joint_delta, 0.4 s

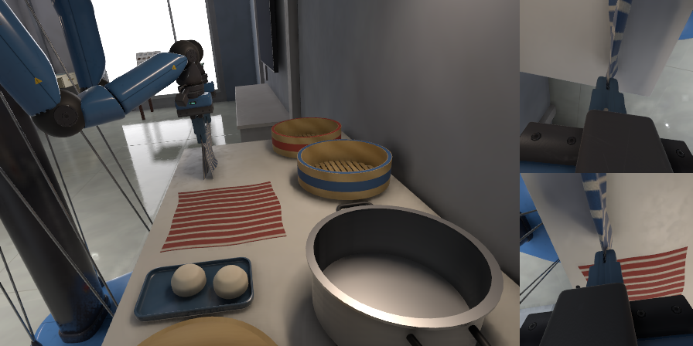R joints -45 11 100 0 -108 -50, 380 82 130, 3 3 -100, 100 9 3, 2. L joints 17 -10 123 0 -109 -102, 361 300 130, 6 1 -100, -99 -9 -6, 2. Torso joints 713. Base. Camera 574 -752 390, -4 91 -42, 100 0 -9

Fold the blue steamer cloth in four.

R534561413503512466498 L487557442500516513503 B500500500
